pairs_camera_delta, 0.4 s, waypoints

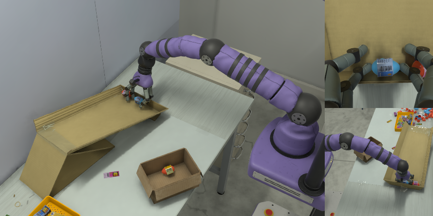R -105 -28 1797, -19 85 50, -82 -42 40, 58, tips 18 -25 146, 18 49 146, -18 44 147, -18 -19 149. Camera 1302, 0 -71 -71

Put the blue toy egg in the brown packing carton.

position x=+0 y=-8 z=-7 grip=-1 index index_x=+0 index_y=+0 index_z=+0 middle middle_x=+0 middle_y=-10 middle_z=-1 ring ring_x=+0 ring_y=+11 ring_z=-3
